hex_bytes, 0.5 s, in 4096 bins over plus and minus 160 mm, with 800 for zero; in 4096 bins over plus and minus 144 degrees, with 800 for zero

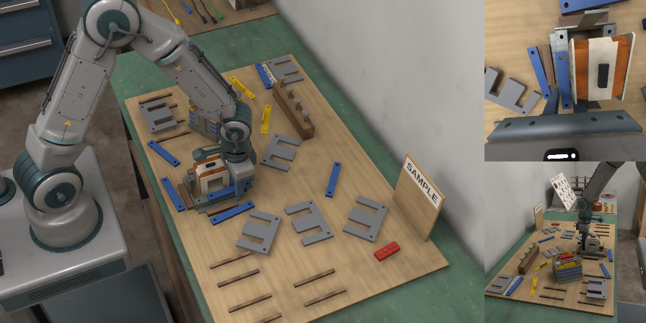R -19 1089 866, 0 100 1, -38 0 93, 23. Base. Camera 1138, 0 76 66, 100 1 0

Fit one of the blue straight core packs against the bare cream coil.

6867FE7FD800800800CA7800800800
